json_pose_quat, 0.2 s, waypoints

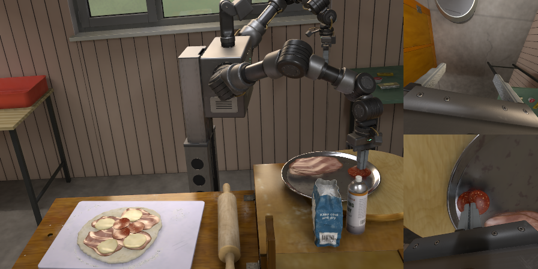R 574 -499 164, -4 -3 -100, -84 -54 5, 2. L 479 296 308, 0 0 -100, 0 100 0, 110. Base. Camera 378 -1934 978, -22 88 -43, 98 20 -9
{"right": {"position": [0.574, -0.499, 0.164], "rotation": [0.023, 0.877, -0.480, -0.008], "gripper": 0.002}, "left": {"position": [0.479, 0.296, 0.308], "rotation": [0.000, 0.000, -1.000, 0.000], "gripper": 0.110}, "base": [0.000, 0.000, 0.000]}

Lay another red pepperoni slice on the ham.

{"right": {"position": [0.573, -0.499, 0.177], "rotation": [0.024, 0.877, -0.480, -0.012], "gripper": 0.000}, "base": [0.000, 0.000, 0.001]}
